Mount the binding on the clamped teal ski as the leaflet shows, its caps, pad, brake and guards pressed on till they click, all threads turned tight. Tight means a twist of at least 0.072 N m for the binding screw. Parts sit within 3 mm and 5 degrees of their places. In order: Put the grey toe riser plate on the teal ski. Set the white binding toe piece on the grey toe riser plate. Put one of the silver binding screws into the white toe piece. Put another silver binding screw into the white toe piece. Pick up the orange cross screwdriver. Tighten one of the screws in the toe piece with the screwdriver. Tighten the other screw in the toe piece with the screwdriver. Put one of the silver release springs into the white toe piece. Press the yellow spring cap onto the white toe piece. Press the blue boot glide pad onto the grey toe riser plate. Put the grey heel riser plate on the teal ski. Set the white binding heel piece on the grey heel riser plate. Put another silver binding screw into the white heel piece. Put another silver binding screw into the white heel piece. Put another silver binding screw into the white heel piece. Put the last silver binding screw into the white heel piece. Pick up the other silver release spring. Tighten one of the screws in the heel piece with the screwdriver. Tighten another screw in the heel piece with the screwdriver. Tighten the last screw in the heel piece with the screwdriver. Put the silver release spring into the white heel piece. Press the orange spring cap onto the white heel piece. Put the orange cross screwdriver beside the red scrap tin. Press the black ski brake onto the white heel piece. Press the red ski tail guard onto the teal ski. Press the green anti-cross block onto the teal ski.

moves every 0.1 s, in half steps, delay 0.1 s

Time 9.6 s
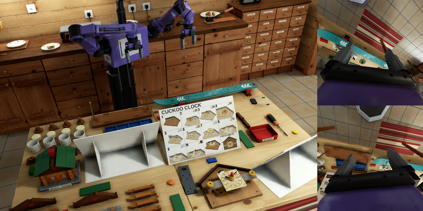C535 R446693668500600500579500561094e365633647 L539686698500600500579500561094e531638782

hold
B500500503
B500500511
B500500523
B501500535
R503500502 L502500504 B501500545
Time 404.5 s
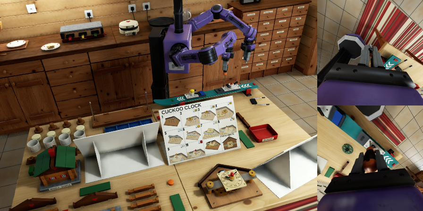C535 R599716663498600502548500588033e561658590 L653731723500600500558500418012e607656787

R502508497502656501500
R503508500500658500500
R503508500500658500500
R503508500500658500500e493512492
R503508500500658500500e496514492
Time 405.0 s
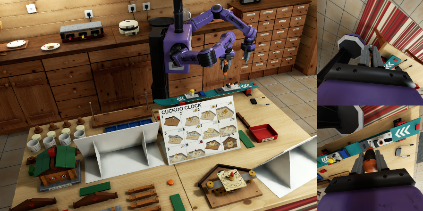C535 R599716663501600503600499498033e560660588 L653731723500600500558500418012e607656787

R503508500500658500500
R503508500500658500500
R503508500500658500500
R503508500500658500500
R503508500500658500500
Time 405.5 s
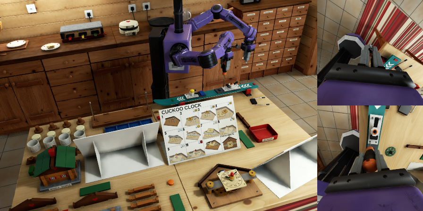C535 R599716663503600501542499409033e561662588 L653731723500600500558500418012e607656787

R503508500500658500500
R503508502500658500500e509514502
R504508501499658502500e510516503
R504508501499658502500e512518504
R504508501500658500500
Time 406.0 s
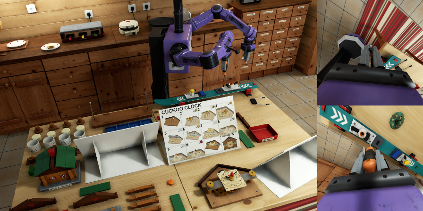C535 R599716663502600497436500423033e563665589 L653731723500600500558500418012e607656787

R504508501500658500500
R504506498500658500500
R506502499500650500500
R506496499500608500500
R504490498499550502500
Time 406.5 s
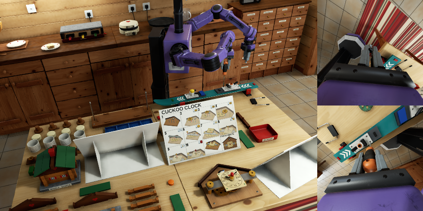C535 R599716664499600497403500523033e565668590 L653731723500600500558500418012e607656787

R503490500500472500500
R500494500500408500500
R500500500500368500500
R500502500500352500500
R503502500500346500500
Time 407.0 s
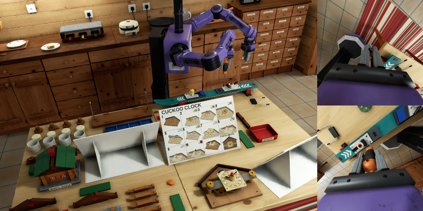C535 R599715663499600496400500505033e565667590 L653731723500600500558500418012e607656787

R501502498500346500500
R501502498500344500500e482488491
R501502498500344500500
R502502497499344502500
R504502498500344500500
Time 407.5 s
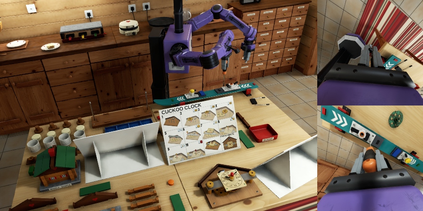C535 R599715663503600498450499413033e563664589 L653731723500600500558500418012e607656787

R504500498500344500500
R503500500500344500500
R503502500500344500500
R506502499500344500500e485494494
R506502499502344501500
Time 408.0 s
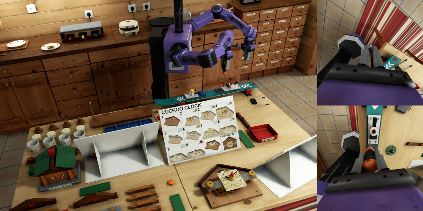C535 R599715663504600501556499417033e560661588 L653731723500600500558500418012e607656787

R506502499502344501500
R504502501500344500500
R504502501500344500500
R504502501500344500500
R504502501500344500500
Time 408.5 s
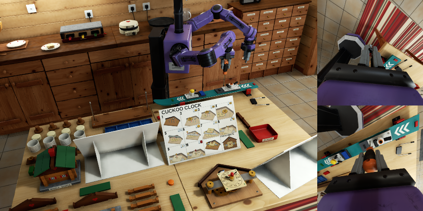C535 R599715663501600504599499514033e559660588 L653731723500600500558500418012e607656787

R504502501500344500500e499488504
R504502501500352500500
R503502500499392502500
R502502501
R502500501500476500500
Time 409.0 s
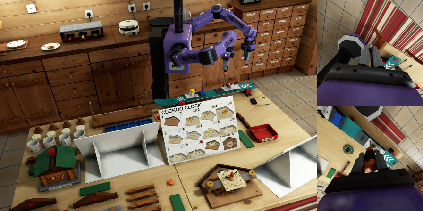C535 R600715663497600502538499593033e560658590 L653731723500600500558500418012e607656787

hold
hold
R503502500
R503504500
R503506500
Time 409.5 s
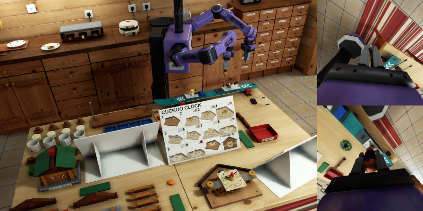C535 R600715663497600502527499596033e561657590 L653731723500600500558500418012e607656787

R503510500
R503516500
R503516500500526500500
R503512500500572500500
R503508500500616500500
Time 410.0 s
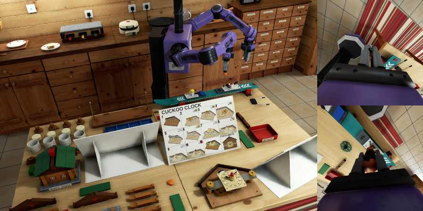C535 R600716663497600502534499594033e561658590 L653731723500600500558500418012e607656787

R504508498500640500500
R504508498502650501500
R502508497502654501500e486518485
R501508498500654500500
R501508498500654500500
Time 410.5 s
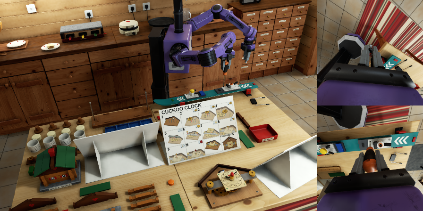C535 R599716663500600503597499523033e560660589 L653731723500600500558500418012e607656787

R503508500500654500500
R503508500500654500500
R503508500500654500500
R503508500500654500500e501512498
R503508500500656500500
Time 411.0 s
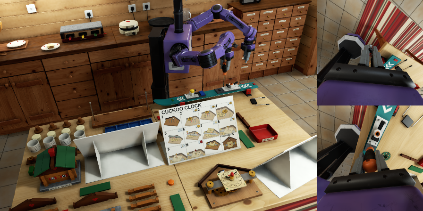C535 R599716663503600502565499424033e560662588 L653731723500600500558500418012e607656787

R503508500500656500500
R503508500500654500500
R503508500500654500500
R504508501500638500500
R504502498500460500500
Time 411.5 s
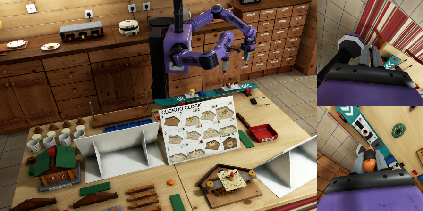C535 R599716663503600498455500411033e562664589 L653731723500600500558500418012e607656787

hold
hold
hold
hold
hold
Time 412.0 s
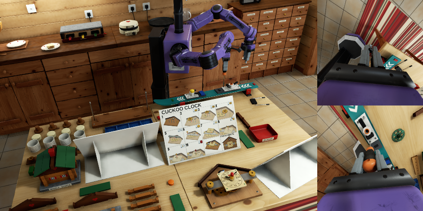C535 R599716663503600500489500401033e561664588 L653731723500600500558500418012e607656787

hold
R503506500498524499500
R504508501497542500500
R504508501497542500500
R504508501
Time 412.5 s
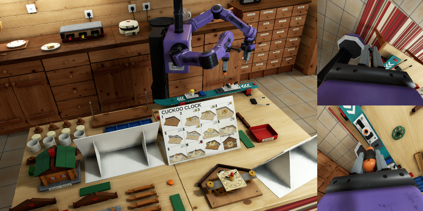C535 R599716663503600498474499403033e562663589 L653731723500600500558500418012e607656787

hold
hold
hold
hold
R504504498500494500500
R504500498500488500500
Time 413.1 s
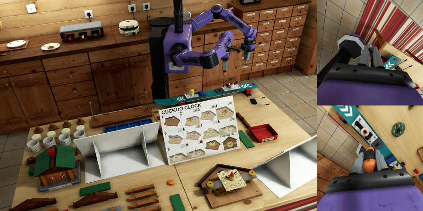C535 R599716663503600498470499405033e562663589 L653731723500600500558500418012e607656787

R504488498500488500500
R504476498498490499500
R507464500498480499500
R512460504500464500500
R521468506500440500500
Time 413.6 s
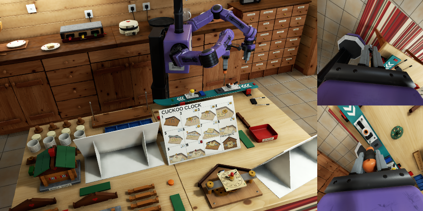C535 R599712663504600498481499402033e562662589 L653731723500600500558500418012e607656787

R528478506500422500500
R532490507500410500500e502490507
R534494508500404500500e505494506
R534498508500402500500
R534498508500402500500
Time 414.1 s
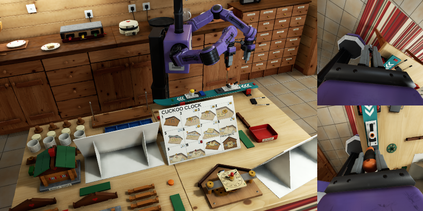C535 R605708665504600500538498407033e563659592 L653731723500600500558500418012e607656787

R532500507500402500500
R534500508500402500500
R534502508500402500500
R534502508500402500500
R532502507502402501500
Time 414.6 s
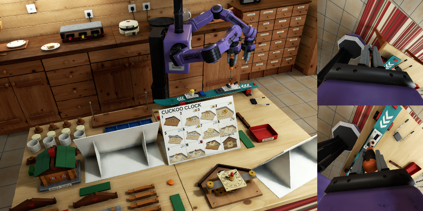C535 R611708666503600502589498454033e566657594 L653731723500600500558500418012e607656787

R532502507500402500500
R534504505500404500500
R532504507500402500500
R534506505500402500500
R532506507500402500500
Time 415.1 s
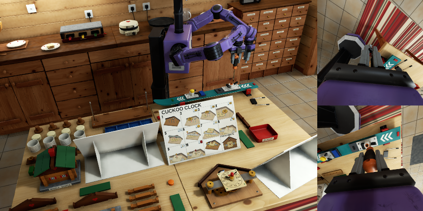C535 R617708668501600504598499522033e569656598 L653731723500600500558500418012e607656787

R532510507500402500500
R531512506500404500500
R526520505500410500500
R520528503500422500500
R512524501500448500500
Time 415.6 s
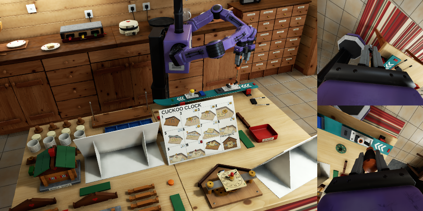C535 R623711669498600503558499581033e573655603 L653731723500600500558500418012e607656787

R507514500500472500500
hold
hold
hold
hold
R503512500
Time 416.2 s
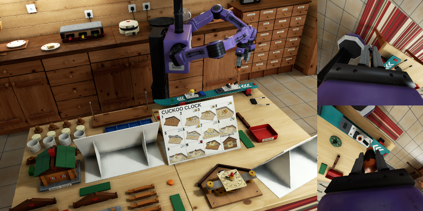C535 R624712669498600502548499588033e574655604 L653731723500600500558500418012e607656787

R503518500
R503524500
R503524500500508500500
R503518500500550500500e495512486
R504512498499596502500
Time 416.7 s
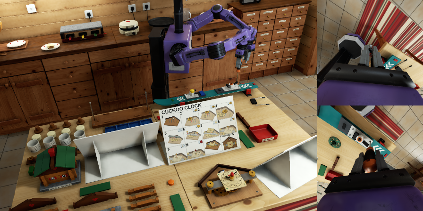C535 R624715669498600503554499584033e574657603 L653731723500600500558500418012e607656787

R504510498499634502500
R504512498500650503500
R504512498502656501500
R502512497500658500500
R501512498500658500500
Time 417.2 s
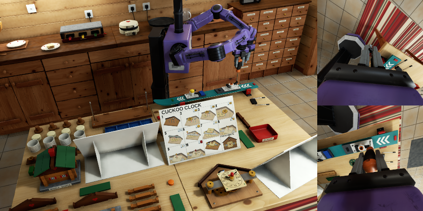C535 R624715669500600504600499510033e574659602 L653731723500600500558500418012e607656787

R503512500500658500500
R503512500499658502500e497514490
R503512500500658500500
R504512498500658500500
R504512498500658500500
